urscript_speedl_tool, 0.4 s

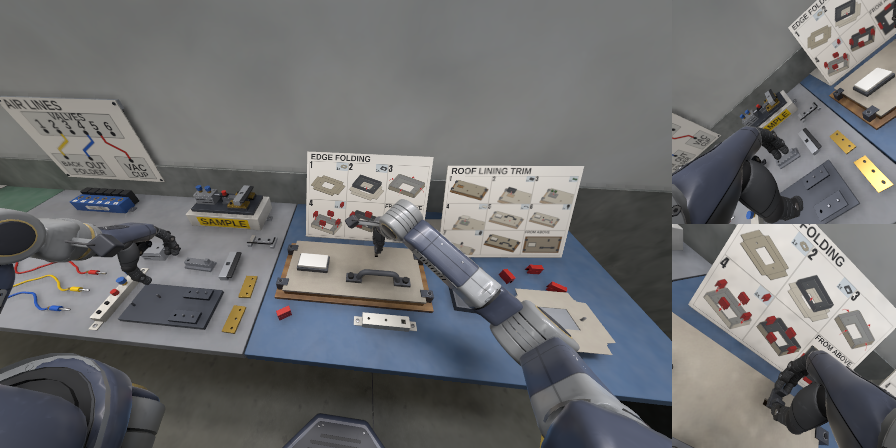R 131 519 458, 0 100 0, 10 0 100, 18, tips 15 30 124, 24 62 125, 7 64 126, -10 42 56, -22 42 51. L -384 396 295, 0 100 0, -12 0 -99, 61, tips 15 -9 124, 24 -84 125, 7 -84 125, -10 -41 66, -21 -39 59. Base. Head 7 43. Camera 596, 0 68 73, 100 0 0

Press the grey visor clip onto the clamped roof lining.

speedl(in_tool([0.000, 0.000, 0.015, 0.00, 0.00, 0.01]), a=5) # right
rq_move(248) # right
set_thumb([0.000, 0.000, 0.000]) # right
set_index([0.000, 0.000, 0.000]) # right
set_middle([0.000, 0.000, 0.000]) # right
set_ring([0.000, 0.000, 0.000]) # right
set_little([0.000, 0.000, 0.000]) # right
speedl(in_tool([0.000, 0.000, 0.000, 0.00, 0.00, 0.00]), a=5) # left
rq_move(95) # left
set_thumb([0.000, 0.000, 0.000]) # left
set_index([0.000, 0.000, 0.000]) # left
set_middle([0.000, 0.000, 0.000]) # left
set_ring([0.000, 0.000, 0.000]) # left
set_little([0.000, 0.000, 0.000]) # left
set_base([0.000, 0.000, 0.000])
set_head([0.00, 0.00])
